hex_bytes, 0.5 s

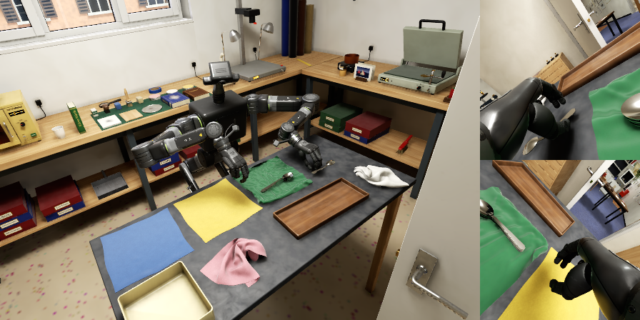R -59 712 974, 0 100 0, 72 0 -70, 30, tips 15 24 124, 24 69 125, 6 69 125, -10 40 66, -21 39 59. L 287 783 1114, 33 87 -38, -55 50 67, 29, tips 15 -25 124, 23 -69 125, 7 -69 125, -10 -41 66, -21 -39 59. Base. Camera 823, -4 54 84, 100 8 0

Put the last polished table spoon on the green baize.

800800800800800800B0A8008008008008008008008008008008008008008008007ED7FE810800800800B217FF7EB80080080D800800814800800800800800800800800800800
